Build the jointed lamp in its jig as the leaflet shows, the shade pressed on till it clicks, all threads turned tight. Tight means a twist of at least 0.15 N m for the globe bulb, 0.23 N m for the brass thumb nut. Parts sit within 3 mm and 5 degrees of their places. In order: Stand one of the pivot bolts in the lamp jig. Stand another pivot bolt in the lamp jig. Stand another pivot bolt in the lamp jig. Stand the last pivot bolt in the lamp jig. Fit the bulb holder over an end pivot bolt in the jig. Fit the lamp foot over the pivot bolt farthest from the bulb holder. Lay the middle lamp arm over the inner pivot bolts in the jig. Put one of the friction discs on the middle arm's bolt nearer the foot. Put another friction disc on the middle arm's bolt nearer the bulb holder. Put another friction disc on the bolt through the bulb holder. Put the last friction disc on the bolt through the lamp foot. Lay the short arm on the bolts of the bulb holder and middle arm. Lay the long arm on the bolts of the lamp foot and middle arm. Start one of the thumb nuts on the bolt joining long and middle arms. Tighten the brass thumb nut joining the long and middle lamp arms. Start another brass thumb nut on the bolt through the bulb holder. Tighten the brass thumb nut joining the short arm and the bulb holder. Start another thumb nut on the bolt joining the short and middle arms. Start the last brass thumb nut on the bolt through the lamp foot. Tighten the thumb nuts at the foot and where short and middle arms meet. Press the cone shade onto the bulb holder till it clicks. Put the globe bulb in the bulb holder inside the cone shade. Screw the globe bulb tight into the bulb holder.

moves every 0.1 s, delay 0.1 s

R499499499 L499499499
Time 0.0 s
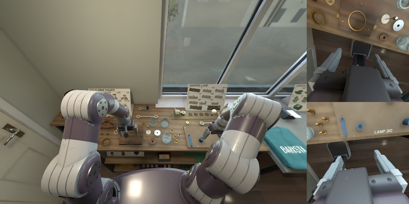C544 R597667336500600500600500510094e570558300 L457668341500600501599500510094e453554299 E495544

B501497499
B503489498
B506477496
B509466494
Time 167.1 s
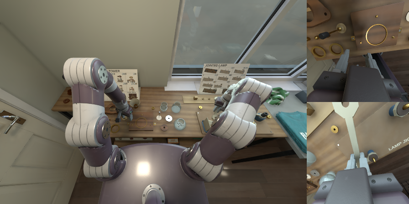C554 R624674352500600500588500453015e590575311 L452673337500600500594500467050e451551309 E500554

R544502480501522500500
R541505481500522499500
R536508483500520499500
R525510488501515499500
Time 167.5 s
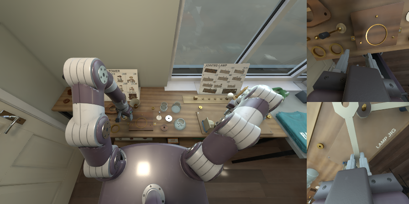C554 R642676345499600500568500427015e600582307 L452673337500600500594500467050e451551309 E500554

R513511493501510499500
R505506497500505499500
hold
hold
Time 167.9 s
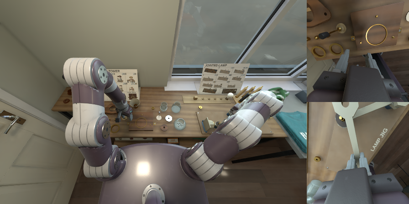C554 R647680343500600500559500419015e602585307 L451673337500600500594500467050e451551309 E500554

hold
hold
R493500501
R486502503
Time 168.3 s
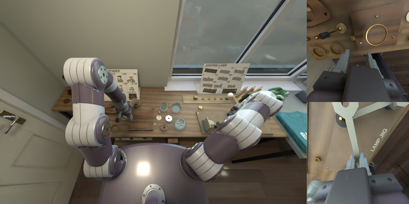C554 R646681343500600500559500419015e602585307 L451673337500600500594500467050e451551309 E500554

R483504505499500500500
R484506504
R490509502
R496510500
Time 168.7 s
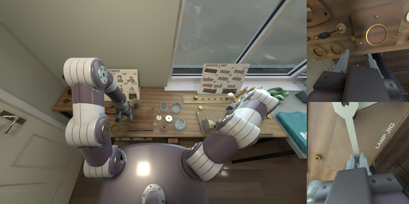C554 R641684345500600499559499419015e600585309 L452673337500600500594500467050e451551309 E500554

R499506499
hold
hold
hold
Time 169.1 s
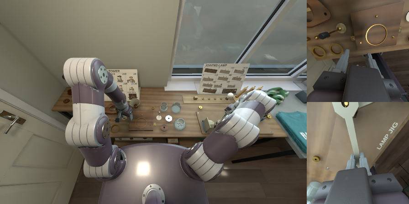C554 R641686345500600499559499419015e600586309 L451673337500600500594500467050e451551309 E500554

R499498499
hold
R499498499
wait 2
R499499499500501499500
R499500499
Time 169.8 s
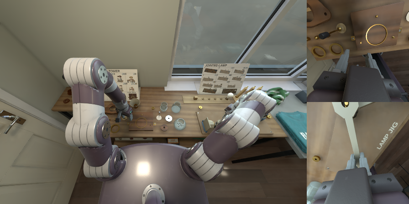C554 R641686345500600499559499419015e600586309 L452673337500600500594500467050e451551309 E500554

R499502499499501500500
R499503499
R499503499
R499503499
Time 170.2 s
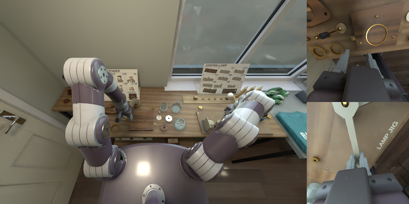C554 R641688345500600498558498418015e600588310 L452673337500600500594500467050e451551309 E500554

R499503499
R499503499
hold
R499500499
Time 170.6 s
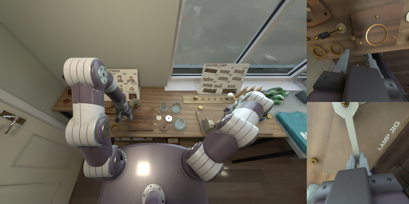C554 R641690345500600498558498418015e600589310 L452673337500600500594500467050e451551309 E500554

hold
hold
R499500499500500500514
hold
hold
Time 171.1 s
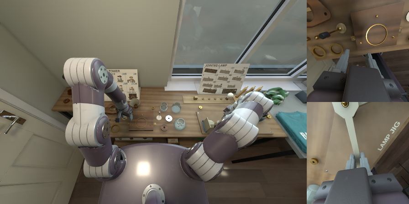C554 R641690345500600498558498418029e601589310 L452673337500600500594500467050e451551310 E500554

hold
R498494499 L499495499
R498488499 L499487499
R498478498 L496479505500501500500
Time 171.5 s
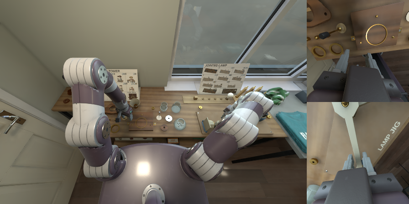C554 R641689345500600498558498418029e600588310 L452672337500600500594500467050e451550307 E500554

R495468495 L492473517500502500500
R488464490 L487476530500503500500
R479466483501500500500 L483487541500503500500
R472473476 L480498547500503500496
